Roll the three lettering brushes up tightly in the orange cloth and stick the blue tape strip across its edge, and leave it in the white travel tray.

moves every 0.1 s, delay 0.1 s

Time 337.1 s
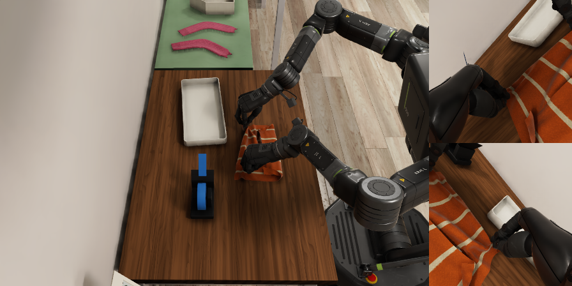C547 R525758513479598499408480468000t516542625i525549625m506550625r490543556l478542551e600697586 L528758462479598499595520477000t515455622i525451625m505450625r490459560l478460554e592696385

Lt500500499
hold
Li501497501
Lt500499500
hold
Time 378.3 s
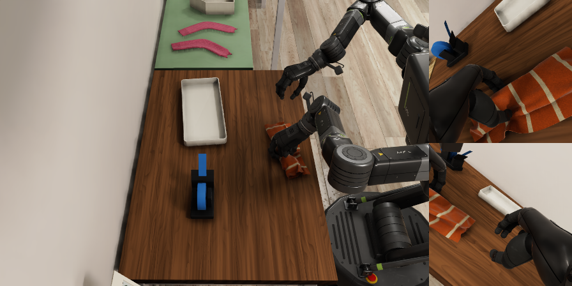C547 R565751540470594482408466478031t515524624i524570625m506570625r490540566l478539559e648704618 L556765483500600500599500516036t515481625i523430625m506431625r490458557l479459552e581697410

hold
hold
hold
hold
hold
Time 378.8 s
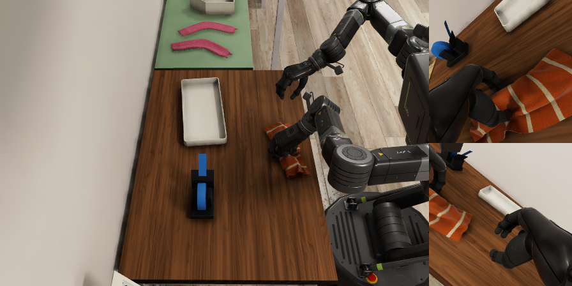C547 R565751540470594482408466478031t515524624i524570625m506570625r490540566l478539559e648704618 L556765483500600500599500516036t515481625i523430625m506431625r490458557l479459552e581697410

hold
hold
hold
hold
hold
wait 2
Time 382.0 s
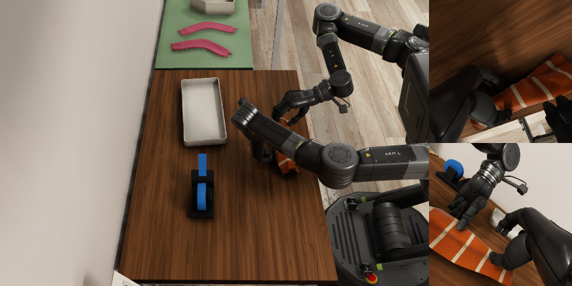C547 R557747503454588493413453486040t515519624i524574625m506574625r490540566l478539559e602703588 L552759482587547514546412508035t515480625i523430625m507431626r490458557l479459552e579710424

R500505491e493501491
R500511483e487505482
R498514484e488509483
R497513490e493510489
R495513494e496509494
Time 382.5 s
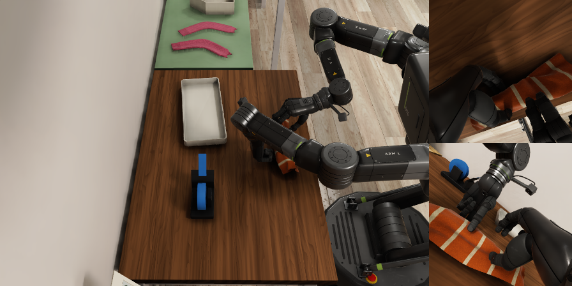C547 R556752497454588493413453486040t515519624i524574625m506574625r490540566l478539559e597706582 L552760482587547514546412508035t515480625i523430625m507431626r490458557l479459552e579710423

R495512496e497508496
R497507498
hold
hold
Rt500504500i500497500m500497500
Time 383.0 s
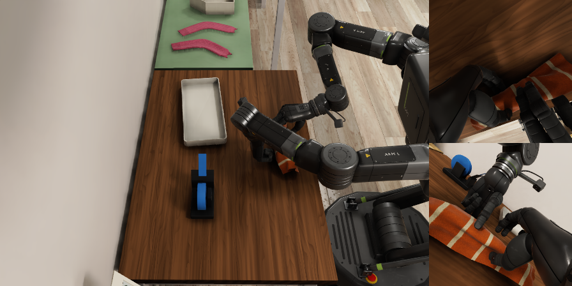C547 R554756496454588493413453486039t515519624i524574625m506574625r490540566l478539559e596708581 L552759482587547514546412508035t515480625i523430625m507431626r490458557l479459552e579710423

Rt500506500i500495500m500495500
Rt500506500i500495500
Rt500505500i500495500m500495500
Rt500504500i500495500m500495500
Rt500504500i500495500m500495500
Rt500505500i500495500m500495500
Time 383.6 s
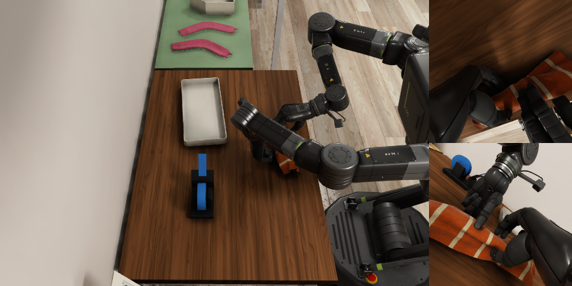C547 R554756496454588493413453486025t515526625i524566626m506567625r490540566l478539559e596708581 L552759482587547514546412508035t515480625i523430625m507431626r490458557l479459552e579710423

Rt500505500i500495500m500495500
Rt500505500i500495500m500495500
Rt500506500i500494500m500495500
Rt500506500i500495500m500495500
Rt500506500m500496500
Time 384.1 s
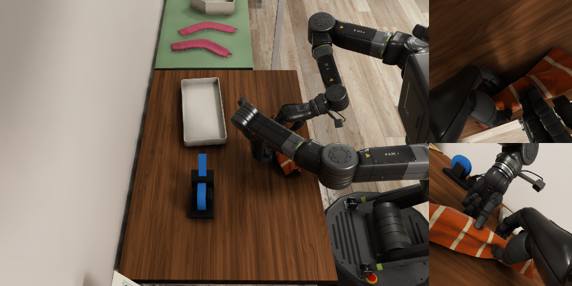C547 R554756496454588493413453486012t515532625i524559626m506559625r490540566l478539559e597708581 L552759482587547514546412508034t515480625i523430625m507431626r490458557l479459552e579710423

Rt501507498i499496499m500498499
Rt501512496i499493498m500495498r500500497l501500498
hold
Rt501512497r500500497l501500497
Rr500500497
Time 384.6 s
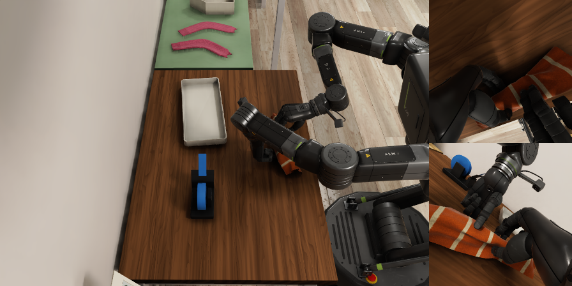C547 R554756496454588493413453486011t514532625i524558626m507557625r490540564l479539558e597708581 L552759482587547514546412508034t515480625i523430625m507431626r490458557l479459552e579710423

Rr500500497l500500498
Rr500500497l500500498
Rr500500497l500500498
Rl500501498
Rr500501498l500501498
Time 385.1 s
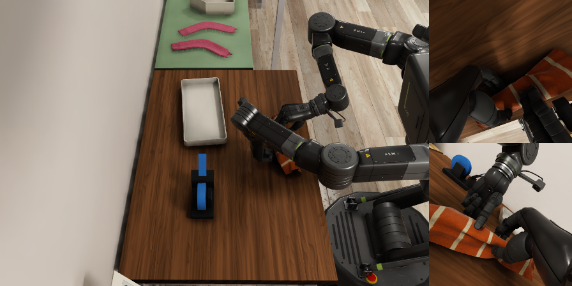C547 R554756496454588493413453486011t514531625i524558626m507557625r490540560l479540554e596708581 L552759482587547514546412508034t515480625i523430625m507431626r490458557l479459552e579710423

hold
Rl500501499
Rr499501499
hold
Rr499501499
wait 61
Lt500491498i500505499
Lt500493499i500503500m500502499r500500501l500500501
L502498500t500499499i500498500m500497499r500501504
Lt500504500i500493501m500492500l501502505
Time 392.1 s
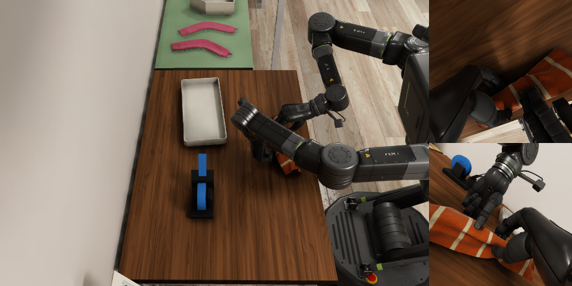C547 R554756496454588493413453486011t514531625i524558626m507557625r490542557l478541552e596708581 L552759482587547514546412508035t515480625i524430625m507431626r490458558l478459553e579710423

Lt499505500i500492500m500491500r500501507l500501503
Rm499495498 Lt499506500i500493500m500491500
Lt500503500i500497500m500491500l500500502
Lm500491500r500500502
Lm500490501
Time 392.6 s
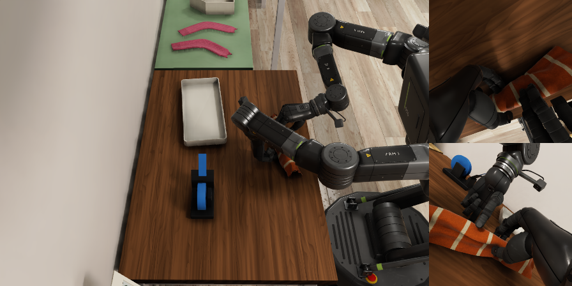C547 R554756496454588493413453486011t514531626i524557626m506557626r490542557l478541552e597708581 L552759483587547514546412508047t515485624i524421626m506426624r490459565l478460557e579710423

L500500499l500500502
Lm500489501
L501500499
L501500499m500489501
L497498497l501501500
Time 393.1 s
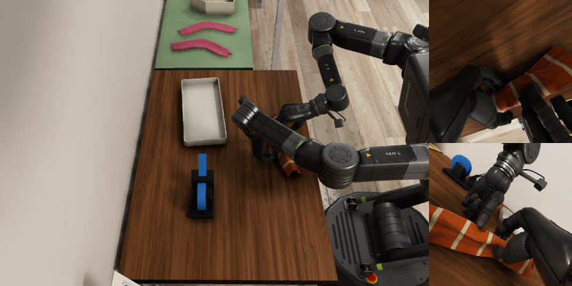C547 R554756496454588493413453486011t514531626i524557626m506557626r490542557l478541552e597708581 L552758483587547514547412508048t515485624i524421626m506423624r490460566l478460559e579709423

L491495495m500490502
L488493494
L488492493
L489489490500500502500m500501500
L490485485500500506500m500506499e500486491
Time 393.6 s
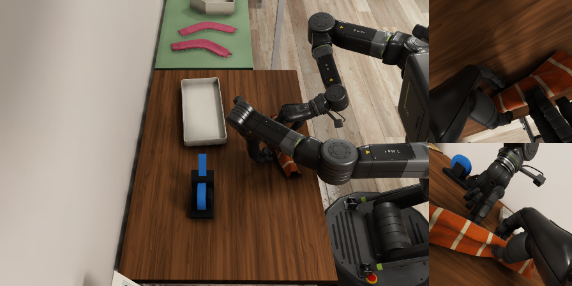C547 R554756496454588493413453486011t514531626i524557626m506557626r490542557l478541552e596708581 L547756480587547514547412508053t515485624i524421626m506413626r490460566l479461559e579707426

L492481477499500511500m500507499
L494478470498501514500m500506499
L496479470498502515500
L498482474500504515500
L499486479501506514500
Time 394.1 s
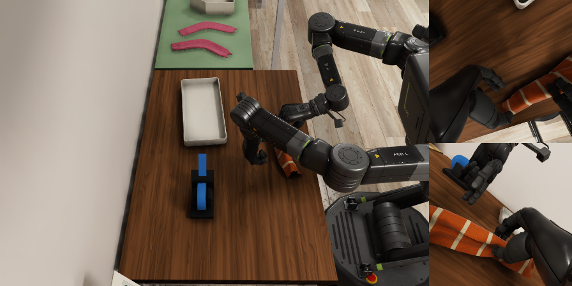C547 R554756496454588493413453486011t514531626i524557626m506557626r490542557l478541552e596708581 L542747467575566511565425509049t515485624i524421626m506421625r490460566l479461559e582698408

L499489484502509513500
L500491487503511513500
L501491487503511513500
L502491486503510513500e511494475
L502492486503510513500
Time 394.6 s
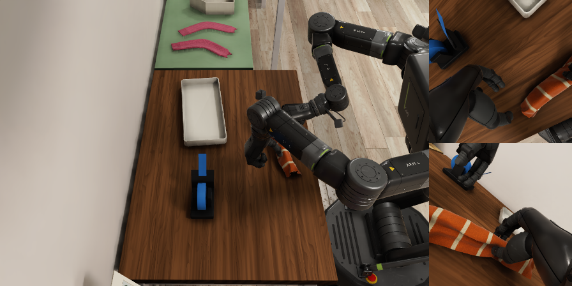C547 R554756496454588493413453486011t514531626i524557626m506557626r490542557l478541552e596708581 L541742458557582503582443493049t515485624i524421626m506422625r490460566l479461559e587694394

L502493486503511513500
L501492486503511514500
L501492486502511514500
L502492486502510513500
L502493487503510513500
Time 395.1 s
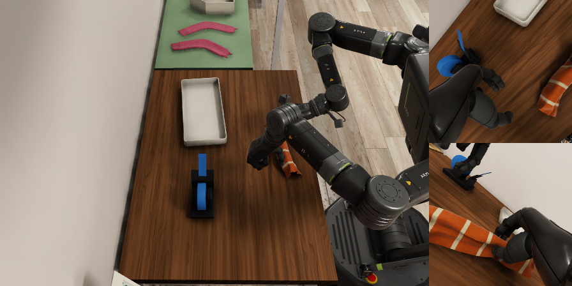C547 R554756496454588493413453486011t514531626i524557626m506557626r490542557l478541552e597708581 L540739450535594498590466473049t515485624i524421626m506422625r490460566l479461559e594695381

L502493486503511513500
L502493486503511513500
L501493486503511513500
L501493486503511513500
L502493485503510513500e521505479
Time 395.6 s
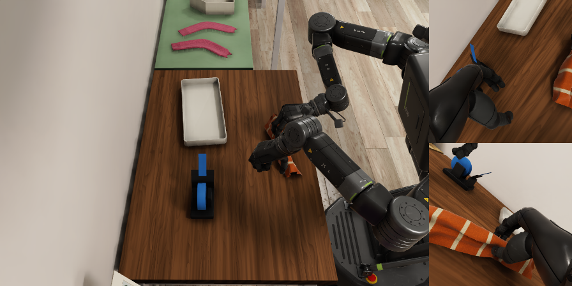C547 R554756496454588493413453486011t514531626i524557626m506557626r490542557l478541552e596708581 L540736443511599498588490454049t515485624i524421626m506422625r490460566l479461559e604698369

L502495490502507510500e516503485
L501497496e507501494
hold
hold
hold
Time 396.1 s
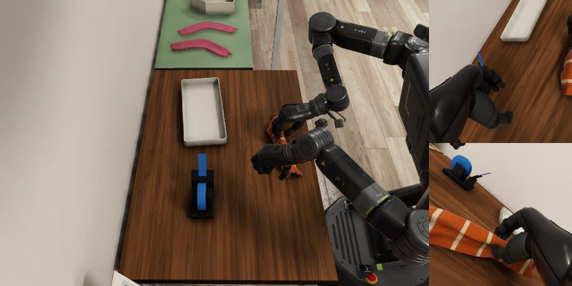C547 R554756496454588493413453486011t514531626i524557626m506557626r490542557l478541552e597708581 L539734439500600500584500446049t515485624i524421626m506422625r490460566l479461559e608699365

hold
hold
L502498501
hold
hold
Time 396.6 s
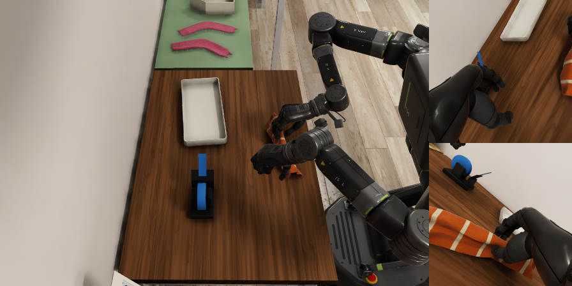C547 R554756496454588493413453486011t514531626i524557626m506557626r490542557l478541552e597708581 L540735439500600500585500447049t515485624i524421626m506422625r490460566l479461559e608699365

L501499501
hold
hold
hold
hold
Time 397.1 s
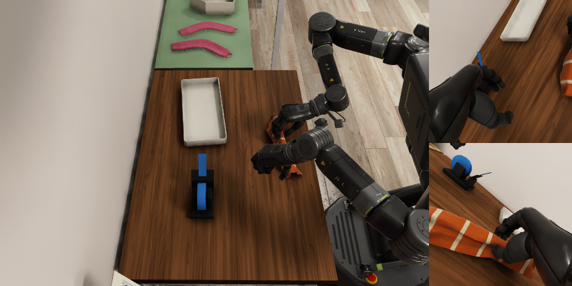C547 R554756496454588493413453486011t514531626i524557626m506557626r490542557l478541552e597708581 L540735439500600500585500447049t515485624i524421626m506422625r490460566l479461559e608699365

hold
hold
hold
hold
hold
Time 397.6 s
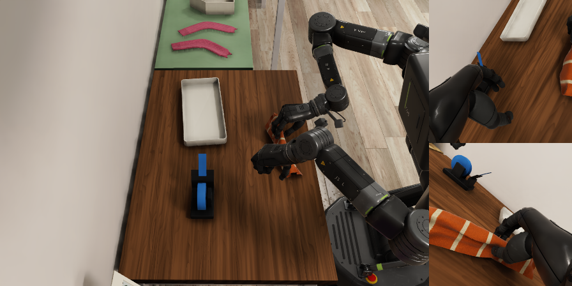C547 R554756496454588493413453486011t514531626i524557626m506557626r490542557l478541552e597708581 L540735439500600500585500447049t515485624i524421626m506422625r490460566l479461559e608699365

hold
hold
hold
hold
hold
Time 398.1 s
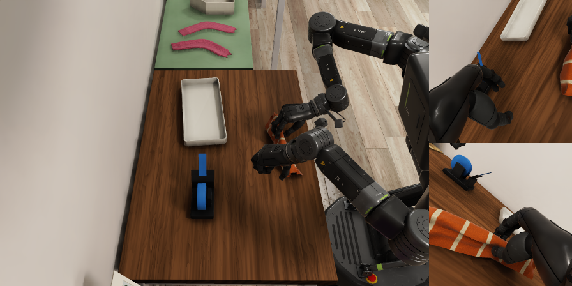C547 R554756496454588493413453486011t514531626i524557626m506557626r490542557l478541552e597708581 L540735439500600500585500447049t515485624i524421626m506422625r490460566l479461559e608699365

hold
hold
hold
hold
hold
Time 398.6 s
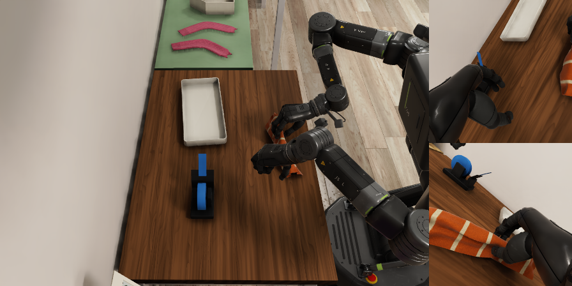C547 R554756496454588493413453486011t514531626i524557626m506557626r490542557l478541552e597708581 L540735439500600500585500447049t515485624i524421626m506422625r490460566l479461559e608699365

hold
hold
hold
hold
hold
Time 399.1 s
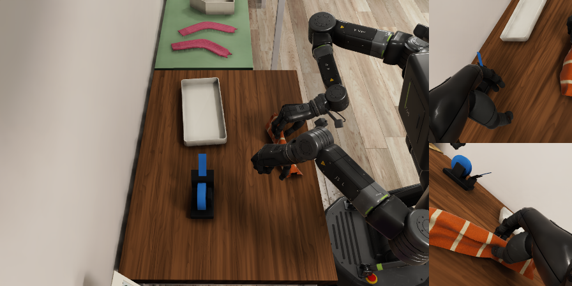C547 R554756496454588493413453486011t514531626i524557626m506557626r490542557l478541552e597708581 L540735439500600500585500447049t515485624i524421626m506422625r490460566l479461559e608699365

hold
hold
hold
hold
hold
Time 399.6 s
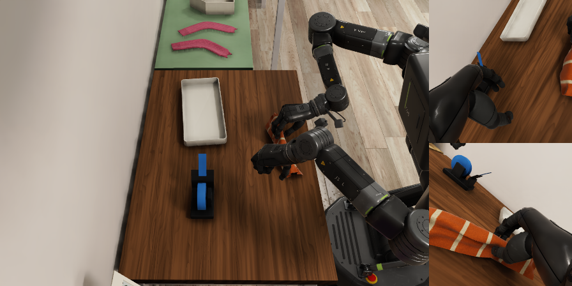C547 R554756496454588493413453486011t514531626i524557626m506557626r490542557l478541552e597708581 L540735439500600500585500447049t515485624i524421626m506422625r490460566l479461559e608699365

R498498500501500494500
R495497500502500487500
R494495500502500484500
R495496500502500484500
R494497499502500484500
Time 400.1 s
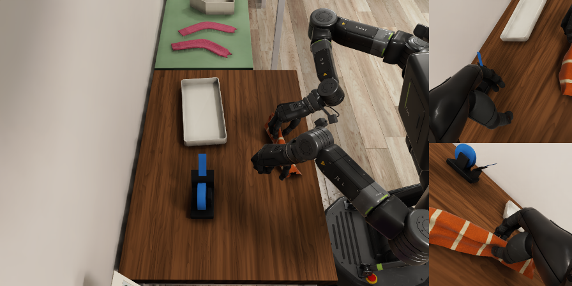C547 R552755496473596496405473485011t514531626i524557626m506557626r490542557l478541552e596702580 L540735439500600500585500447049t515485624i524421626m506422625r490460566l479461559e608699365

R493497499502500484500e497485493
R493497499502500484500
R492498499503500484500
R491500499503500484500
R490501499502500484500
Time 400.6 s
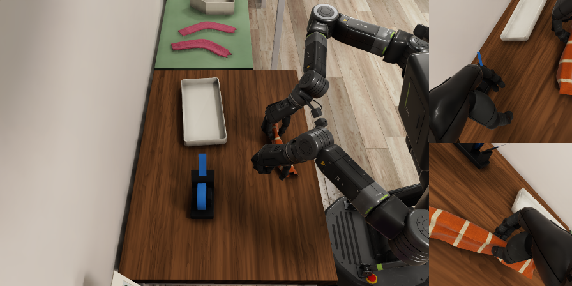C547 R549755495503600501401503484011t514531625i524557626m506557626r490542557l478541552e594697575 L540735439500600500585500447049t515485624i524421626m506422625r490460566l479461559e608699365

R490500499502500484500
R491501499502500485500
R490503499502500485500
R489504500503500484500
R489505499503500484500
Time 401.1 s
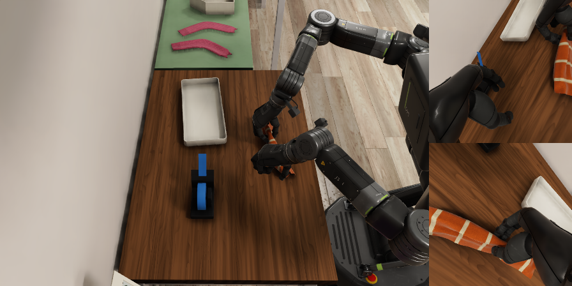C547 R544757495532595505407533485011t514532625i524557626m506557626r490542557l478541552e590698566 L540735439500600500585500447049t515485624i524421626m506422625r490460566l479461559e608699365

R489505499502500485500
R490505499502500485500
R490505499502500486500
R491505499502500488500
R492506500502500489500
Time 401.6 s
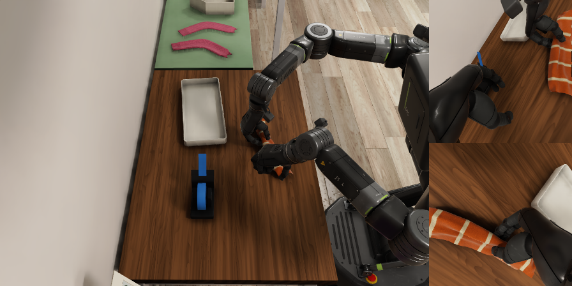C547 R539760493556582508419557487011t514532625i524557626m506558626r490542557l478541552e586702551 L540735439500600500585500447049t515485624i524421626m506422625r490460566l479461559e608698365

R493505500502500489500
R493505500502500489500
R494505499502500491500
R494505499502500492500
R496503500501500494500
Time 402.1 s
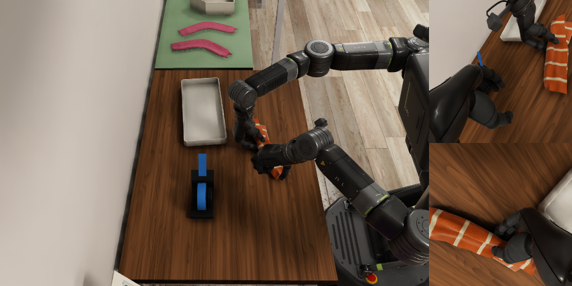C547 R535763493571569511431572489011t514532625i524557626m506558626r490542557l478541552e585707531 L540735439500600500585500447049t515485624i524421626m506422625r490460566l479461559e608698365

R500501501500500497500
hold
hold
hold
hold
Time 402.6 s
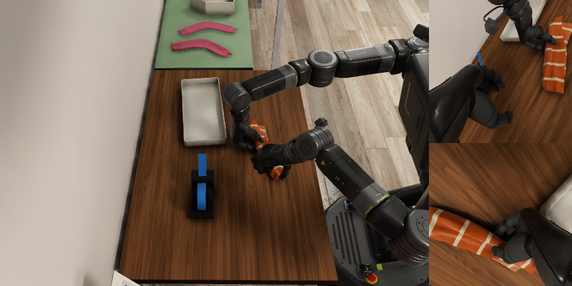C547 R535763493573567511433574489011t514532625i524557626m506557626r490542557l478541552e586708525 L540735439500600500585500447049t515485624i524421626m506422625r490460566l479461559e608698365

Rr500500501
R502499501500500499500m500496498
Rt501508498i499499499m500500499r500500502l501499501
R503498501t501497499i500509500m500510500l501499504
R504497502t501487499i500517500m500518500r500499506l500499503
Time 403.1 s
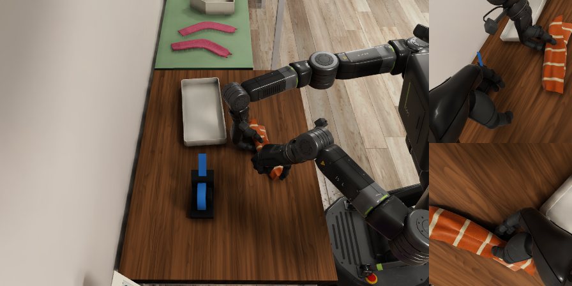C547 R535763493574567511434574489012t515532625i524559626m506558625r490542559l479540554e586708523 L540735439500600500585500447049t515485624i524421626m506422625r490460566l479461559e608698365

R504496502t500485499i500518499m500519500r500500504
R503497502m500519501r500500504l500500502
R503499501500500500500m500518501r500500502
R502499501i500504500m500517501r500500502
R502499502500500500500m500517501l500500502
